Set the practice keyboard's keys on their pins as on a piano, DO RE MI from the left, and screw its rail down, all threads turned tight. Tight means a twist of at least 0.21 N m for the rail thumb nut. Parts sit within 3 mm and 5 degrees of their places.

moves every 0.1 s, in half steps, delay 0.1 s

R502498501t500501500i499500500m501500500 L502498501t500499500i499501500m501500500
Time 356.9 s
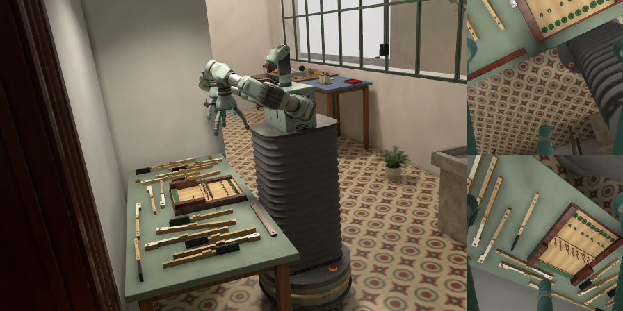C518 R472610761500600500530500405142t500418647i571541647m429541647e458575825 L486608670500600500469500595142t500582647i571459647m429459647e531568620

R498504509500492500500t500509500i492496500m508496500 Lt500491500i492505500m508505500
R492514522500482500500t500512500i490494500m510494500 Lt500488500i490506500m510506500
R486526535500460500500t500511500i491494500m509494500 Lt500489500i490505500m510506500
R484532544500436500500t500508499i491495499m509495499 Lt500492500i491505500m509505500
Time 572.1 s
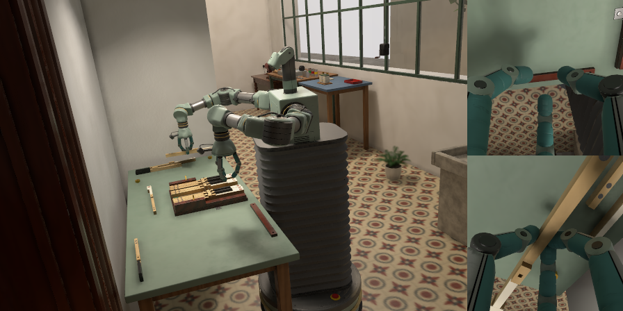C518 R415667796500600500478500598007t500485646i506508643m495508643e483596811 L480640608500600500441500581032t500524647i520488647m479488647e530586558

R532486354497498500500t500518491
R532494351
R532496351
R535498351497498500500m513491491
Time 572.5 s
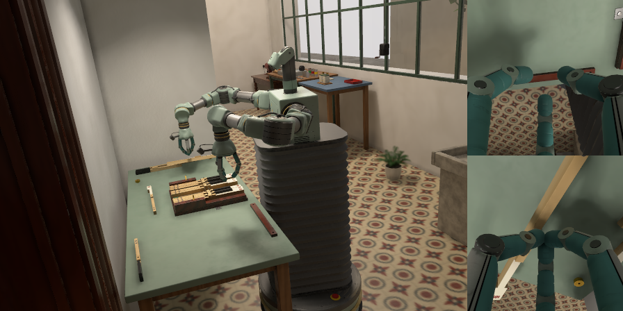C518 R420664772500600499477501597000t500493643i506503642m495503642e481593809 L480640607500600500441500581032t500524647i520488647m479488647e530586558

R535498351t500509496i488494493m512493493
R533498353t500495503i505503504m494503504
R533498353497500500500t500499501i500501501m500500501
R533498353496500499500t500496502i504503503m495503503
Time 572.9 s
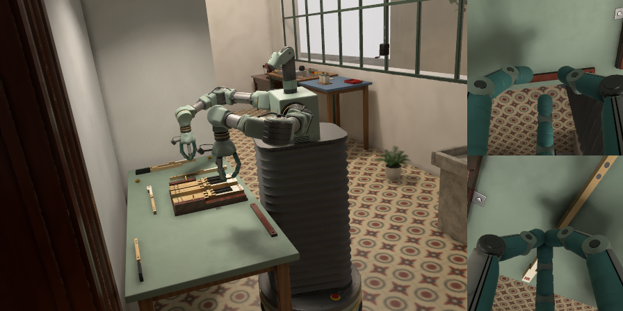C518 R425664748499600498477502597001t500490645i507504644m493504644e475593800 L480640607500600500441500581032t500524647i520488647m479488647e530586558

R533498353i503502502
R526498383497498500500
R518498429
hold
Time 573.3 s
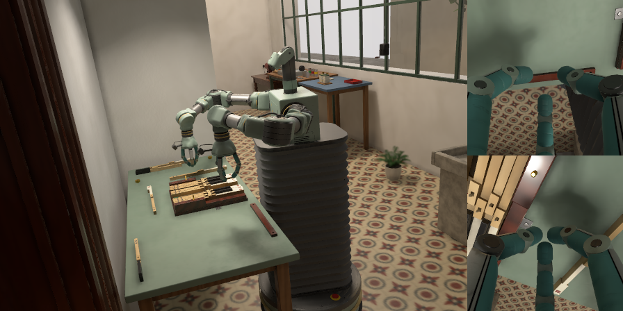C518 R430664726500600497476503597008t500488646i510506646m490506646e468593787 L480640607500600500441500581032t500524647i520488647m479488647e530586558

hold
hold
R498498524500500500500t500496500i504502500m497502500
R491500550t500488500i510506500m490506500
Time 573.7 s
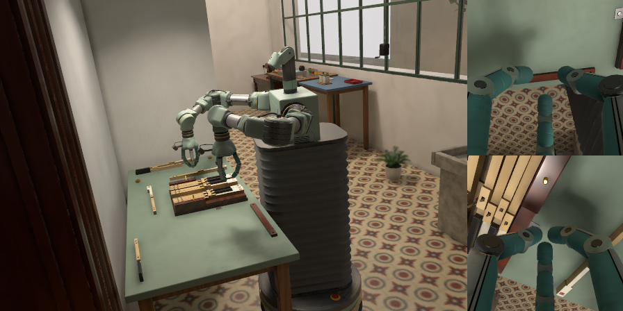C518 R430664724500600497476503597009t500487646i511506646m489506646e467593785 L480640607500600500441500581032t500524647i520488647m479488647e530586558

R485502589503500500500
R480504619503498500500
R476510640
R475518644503498500500
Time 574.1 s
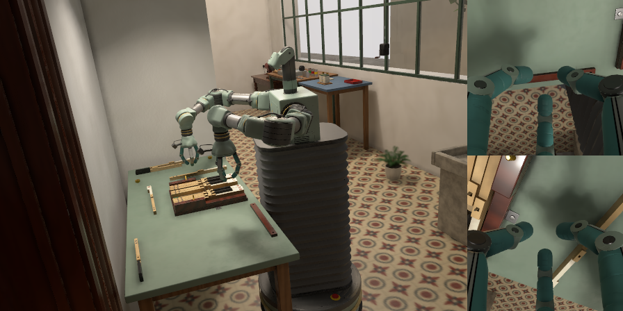C518 R427665738500600498475502597030t500476646i520511646m480511646e470593792 L480640607500600500441500581032t500524647i520488647m479488647e530586558

R477534635503498500500
R478548618
R487554583503498500500
R493550549
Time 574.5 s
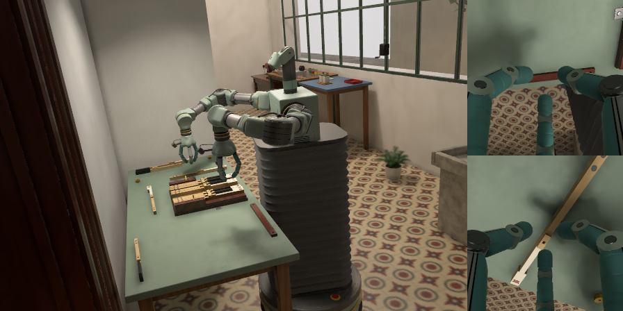C518 R423671759500600499475501597031t500476646i520512646m479512646e476595802 L480640607500600500441500581032t500524647i520488647m479488647e530586558

R499532520
R500516506
hold
hold
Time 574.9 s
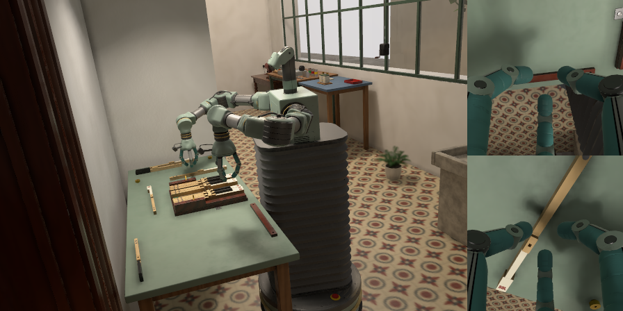C518 R422676763500600500474500597031t500476646i520512646m479512646e477599804 L480640607500600500441500581032t500524647i520488647m479488647e530586558

R503498500
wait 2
R502514504
R499530507
R499556507
R499568507
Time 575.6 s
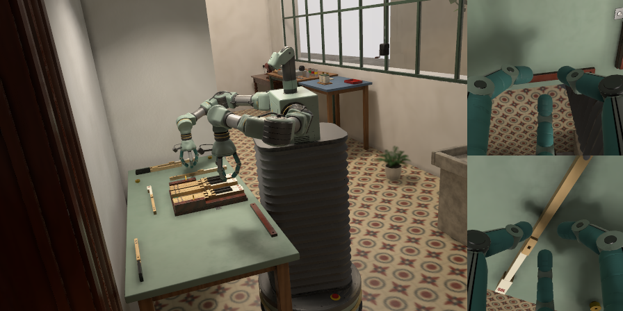C518 R422679763500600500474500597031t500476646i520512646m479512646e477600804 L480640607500600500441500581032t500524647i520488647m479488647e530586558

R500566506
R502550504
R502526501
R503510500
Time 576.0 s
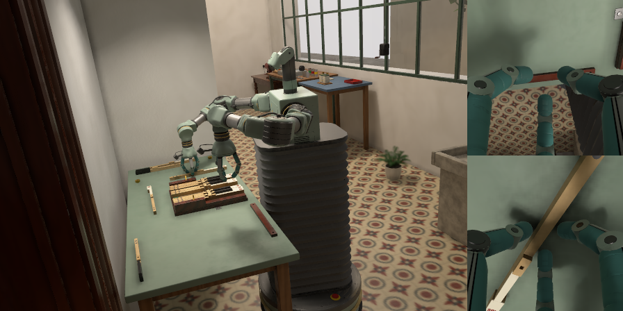C518 R422689764500600500474500597031t500476646i520512646m479512646e477606803 L480640607500600500441500581032t500524647i520488647m479488647e530586558

hold
Rt500504500i497498500m503498500
Rt500511500i491494500m510495500
Rt500504499i497498499m503499499
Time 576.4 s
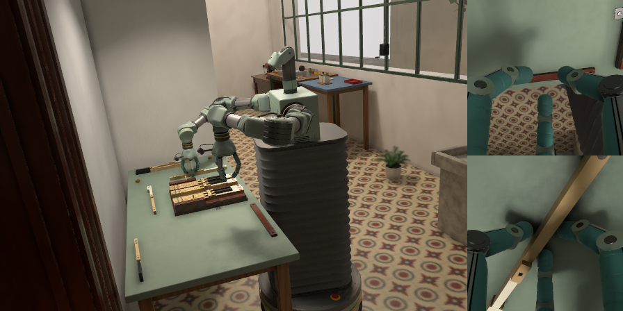C518 R422691764500600500474500597030t500477646i520512646m480511646e476607802 L480640607500600500441500581032t500524647i520488647m479488647e530586558

Rt500511495i485492492m515492492
Rt500499500i496498500m504497500
Rt500498501i499499502m497501502
Rt500497501i502499503
